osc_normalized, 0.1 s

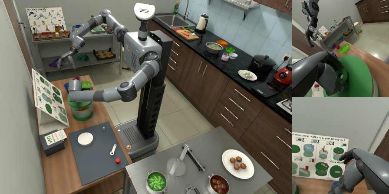R 529 -279 1053, 16 46 -88, 95 -32 0, 90, tips 17 -7 124, 28 100 125, 6 100 125, -13 40 66. L 515 0 981, -1 -4 -100, 17 98 -4, 38, tips 16 -20 123, 26 -74 125, 6 -75 124, -14 -43 56. Base. Camera 697 1022 1892, -45 -60 -66, -86 50 12

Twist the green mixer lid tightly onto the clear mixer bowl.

[0.000, 0.000, 0.000, 0.000, 0.000, 0.000, -0.88, 0.000, 0.000, 0.000, 0.000, 0.000, 0.000, 0.000, 0.000, 0.000, 0.000, 0.000, 0.000, -0.004, -0.002, -0.041, 0.016, -0.002, 0.000, 0.52, 0.000, 0.000, 0.000, 0.000, 0.000, 0.000, 0.000, 0.000, 0.000, 0.000, 0.000, 0.000, 0.000, 0.000, 0.000]
